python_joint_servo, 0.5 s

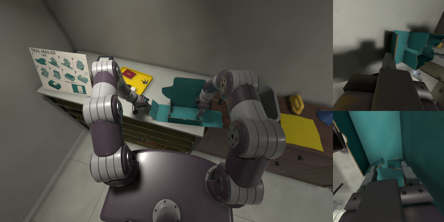R joints -6 34 44 69 3 31 -88, 491 -132 935, 3 3 -100, 100 2 3, 70. L joints 18 56 22 85 62 42 -77, 472 190 895, 12 -58 -80, -7 -81 58, 0. Torso joints 810. Base. Head 9 59. Camera 7 14 1670, 51 8 -86, 15 -99 0
right.servo_j([-0.110, 0.590, 0.764, 1.211, 0.060, 0.546, -1.528])
right.gripper.move(0.070)
left.servo_j([0.322, 0.969, 0.383, 1.487, 1.089, 0.726, -1.340])
left.gripper.move(0.000)
torso.move(0.810)
base.move(0.000, 0.000, 0.000)
head.move(0.152, 1.028)

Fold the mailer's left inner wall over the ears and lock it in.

right.servo_j([-0.106, 0.630, 0.759, 1.186, 0.067, 0.559, -1.535])
left.servo_j([0.199, 0.801, 0.404, 1.610, 1.165, 0.677, -1.285])
left.gripper.move(0.036)
torso.move(0.809)
base.move(0.000, 0.000, 0.001)
